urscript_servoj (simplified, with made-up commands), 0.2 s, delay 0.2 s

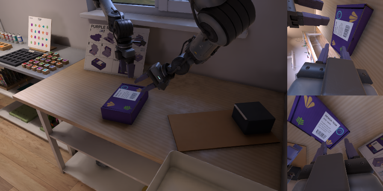R joints 5 35 -97 118 -8 -83 85, 15 -64 160, 0 0 -100, 32 -95 0, 60. L joints -38 34 -80 92 55 12 -81, -21 67 156, 68 -45 -58, -48 32 -82, 40. Torso joints 756. Base. Camera 150 831 619, -19 -81 -55, -97 25 -3
right: servoj([0.0908, 0.6102, -1.6991, 2.0651, -0.1447, -1.4464, 1.4905])
right: rq_move(93)
left: servoj([-0.6670, 0.5965, -1.3947, 1.6139, 0.9685, 0.2037, -1.4213])
left: rq_move(146)
set_torso([0.756])
set_base([0.000, 0.000, 0.0000])

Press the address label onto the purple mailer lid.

right: servoj([0.0933, 0.6133, -1.7070, 2.0733, -0.1417, -1.4536, 1.4945])
left: servoj([-0.6666, 0.5927, -1.3936, 1.6082, 0.9695, 0.2074, -1.4187])
